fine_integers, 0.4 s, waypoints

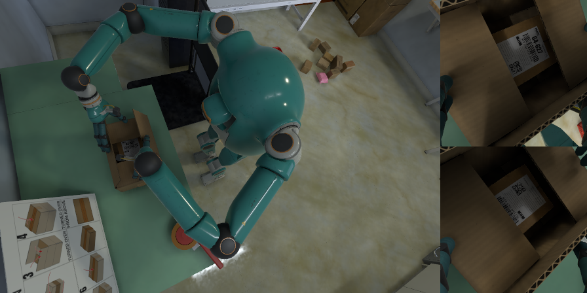R 515 -76 139, -14 45 -88, 58 76 29, 126, tips 0 -75 146, 12 80 144, -12 74 147. L 452 51 146, 8 -40 -91, -50 -81 31, 126, tips 0 79 144, 12 -74 147, -12 -77 146. Base. Camera 416 304 931, -31 -23 -92, -90 39 21
51540,-7637,13917,-8169,-26878,-5734,12610,0,-7541,14558,1151,8050,14354,-1152,7433,14658,45242,5093,14615,26692,-6879,2587,12610,0,7883,14379,1152,-7428,14663,-1151,-7655,14558,0,0,0

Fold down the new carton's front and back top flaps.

51088,-8209,15238,-7055,-27278,-1582,12302,0,-7544,14503,1151,6417,15015,-1152,7341,14705,45437,5772,16085,29666,-6095,3729,12130,0,6812,14860,1151,-7436,14657,-1152,-7473,14600,1,-7,0
